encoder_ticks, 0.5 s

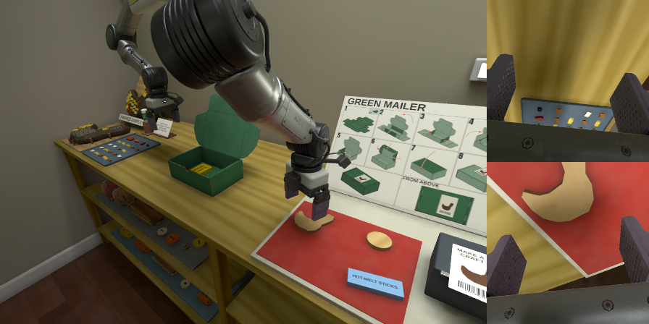R joints -42 42 -10 104 28 -54 25, 111 -407 93, 0 0 -100, -7 -100 0, 92. L joints -33 53 -67 128 -14 -70 8, -43 224 183, 0 0 -100, -95 -30 0, 94. Torso joints 751. Base. Camera -263 -781 478, 44 78 -45, 85 -52 -7
1570,2527,1936,3232,2365,1436,2328,92,1676,2654,1288,3509,1887,1252,2144,94,751,0,0,2048

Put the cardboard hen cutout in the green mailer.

1717,2501,1885,3077,2407,1444,2263,42,1676,2654,1288,3509,1887,1252,2144,94,751,0,0,2048
